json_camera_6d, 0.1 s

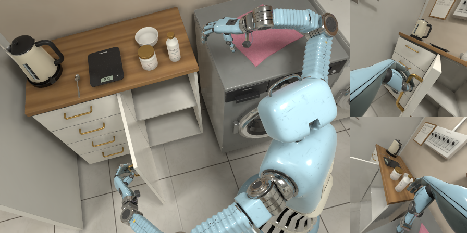R 180 -300 1161, 13 48 87, -84 -41 35, 108, tips 16 23 126, 25 155 127, 7 155 127, -11 156 122, -28 156 103. L -198 241 1287, 56 -43 71, 83 39 -40, 0, tips 15 -83 123, 24 -89 126, 6 -98 128, -12 -102 122, -28 -94 106. Camera 1954, -13 -48 -87
{"right": {"position": [0.180, -0.300, 1.161], "rotation": [-0.524, 0.778, -0.347, -0.841, -0.411, 0.351], "gripper": 0.108, "thumb": [0.016, 0.023, 0.126], "index": [0.025, 0.155, 0.127], "middle": [0.007, 0.155, 0.127], "ring": [-0.011, 0.156, 0.122], "little": [-0.028, 0.156, 0.103]}, "left": {"position": [-0.198, 0.241, 1.287], "rotation": [0.105, -0.810, -0.577, 0.825, 0.395, -0.404], "gripper": 0.000, "thumb": [0.015, -0.083, 0.123], "index": [0.024, -0.089, 0.126], "middle": [0.006, -0.098, 0.128], "ring": [-0.012, -0.102, 0.122], "little": [-0.028, -0.094, 0.106]}}

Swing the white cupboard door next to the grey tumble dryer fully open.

{"right": {"position": [0.180, -0.300, 1.160], "rotation": [-0.524, 0.778, -0.347, -0.842, -0.411, 0.351], "gripper": 0.108, "thumb": [0.016, 0.023, 0.126], "index": [0.025, 0.155, 0.127], "middle": [0.007, 0.155, 0.127], "ring": [-0.011, 0.156, 0.122], "little": [-0.028, 0.156, 0.103]}, "left": {"position": [-0.235, 0.253, 1.287], "rotation": [0.117, -0.825, -0.553, 0.825, 0.390, -0.408], "gripper": 0.000, "thumb": [0.017, -0.089, 0.120], "index": [0.023, -0.084, 0.124], "middle": [0.006, -0.094, 0.126], "ring": [-0.012, -0.098, 0.121], "little": [-0.028, -0.094, 0.106]}}
